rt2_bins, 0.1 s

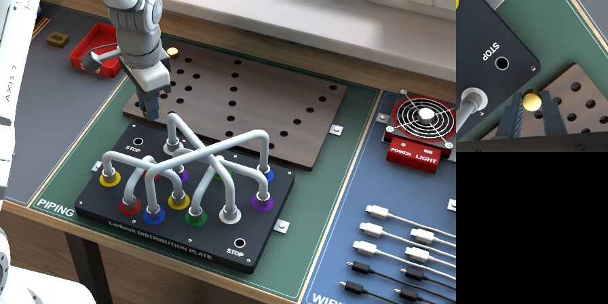R 586 -14 45, 1 0 -100, 69 73 1, 21. Camera -251 -409 939, 64 19 -74, 27 -96 -1

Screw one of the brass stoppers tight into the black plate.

0 117 129 128 128 127 138 254
